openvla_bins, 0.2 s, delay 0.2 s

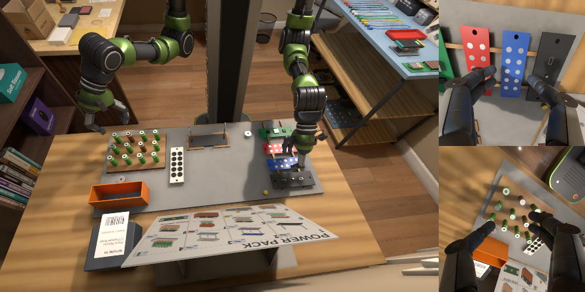R -354 -71 657, -3 55 84, 72 -57 40, 56, tips 0 -37 145, 12 36 147, -12 36 147. L 262 43 730, -4 54 84, 12 83 -54, 52, tips 0 35 146, 12 -34 146, -12 -34 146. Base. Camera 688, 3 -55 -84

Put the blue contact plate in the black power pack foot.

128 128 128 128 128 128 114 128 128 128 128 128 128 128 128 128 128 130 131 128 128 128 107 128 129 129 128 127 128 128 127 128 128 128 128
